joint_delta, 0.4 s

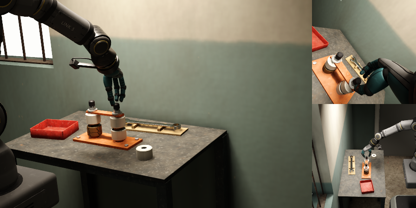R joints 22 9 11 116 28 23 -44, 503 -44 934, 0 -1 -100, 99 16 0, 28, tips 13 19 105, 20 60 105, 5 60 105. Torso joints 493. Base. Camera -609 -860 1319, 82 50 -28, 51 -86 -6

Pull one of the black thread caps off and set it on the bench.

R518520518517547466447500t500500500i500500500m500500500 B500500500
